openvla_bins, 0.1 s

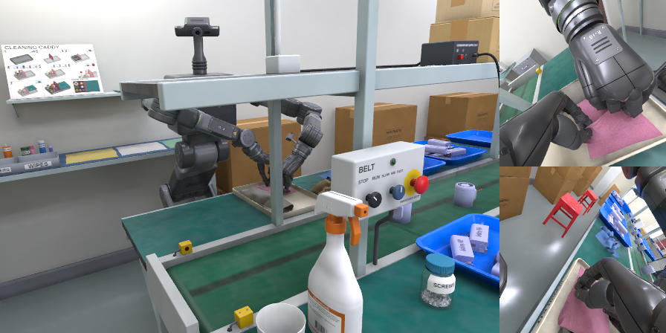R 77 66 1373, 10 98 18, 86 -17 48, 0, tips 17 42 125, 24 53 125, 7 50 126, -10 43 56, -22 42 51. L 125 84 1294, -1 94 35, 85 -18 49, 0, tips 16 -31 125, 24 -46 124, 7 -45 124, -10 -43 56, -22 -42 51. Base. Camera 461, -5 -96 -27

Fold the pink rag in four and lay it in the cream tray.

128 128 128 128 128 128 1 128 126 129 128 129 129 128 130 129 128 128 128 128 128 128 129 128 128 128 128 128 0 128 129 128 128 127 128 128 128 129 128 128 128 128 128 128 128 128 128
